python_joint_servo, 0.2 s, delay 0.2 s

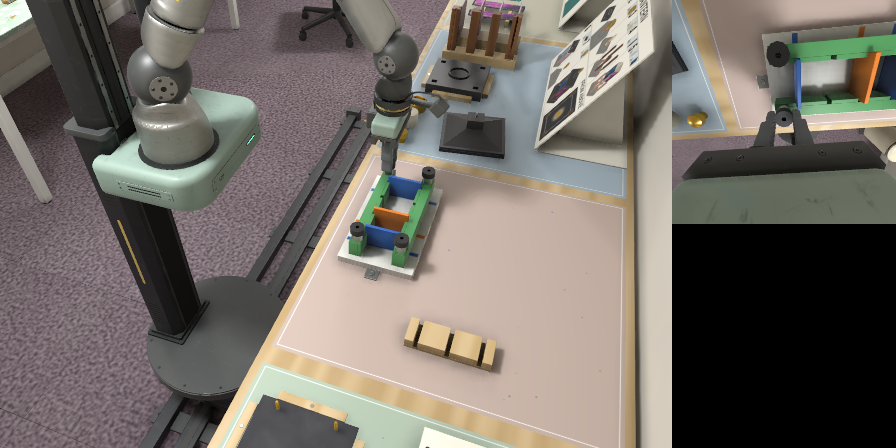R joints -38 27 -33 119 23 39 -10, 467 79 79, 0 0 -100, -2 -100 0, 23. Torso joints 535. Camera 661 -758 754, -25 66 -71, 94 33 -2
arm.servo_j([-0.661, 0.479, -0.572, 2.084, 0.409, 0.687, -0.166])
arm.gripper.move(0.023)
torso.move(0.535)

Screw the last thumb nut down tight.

arm.servo_j([-0.843, 0.549, -0.800, 2.085, 0.590, 0.743, 0.574])
arm.gripper.move(0.000)
